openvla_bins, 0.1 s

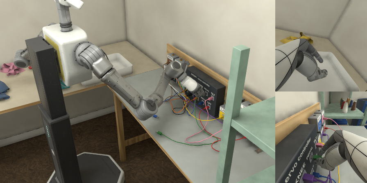R 387 13 1802, 61 54 58, 37 45 -81, 1, tips 16 38 134, 18 61 135, 7 49 68, -11 46 60. L -323 -283 2305, 84 26 47, 31 48 -82, 13, tips 15 -30 134, 16 -71 135, 7 -47 80, -11 -43 71. Base. Camera 1916, -4 -86 -52

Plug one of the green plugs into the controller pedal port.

128 128 128 128 128 128 0 128 128 128 128 128 128 128 128 128 128 128 128 128 128 128 128 128 128 32 128 128 128 128 128 128 128 128 128 128 128 128 128 128 128
